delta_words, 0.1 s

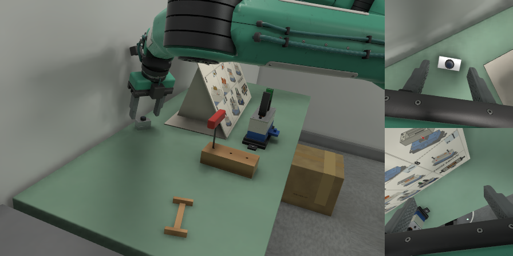R 240 188 1204, 0 100 0, 67 0 74, 110. L -89 364 883, -15 96 23, 84 0 54, 62. Camera 1217, 5 41 91, 99 -12 0

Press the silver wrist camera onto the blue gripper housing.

R right 0 L left 3 down 22 away 6 tipaway 0
